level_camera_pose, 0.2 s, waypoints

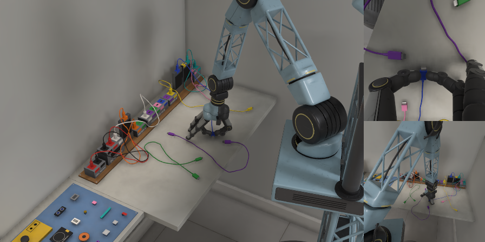R 113 1453 1780, -10 99 0, -99 -10 0, 9, tips 0 -19 157, 30 107 171, 0 13 161, -30 98 175. Base. Camera 2290, -1 61 79, 100 2 0
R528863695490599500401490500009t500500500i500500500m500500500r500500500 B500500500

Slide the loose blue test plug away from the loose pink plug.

R527864692490599500401490499000t500506497m500491495r500497501
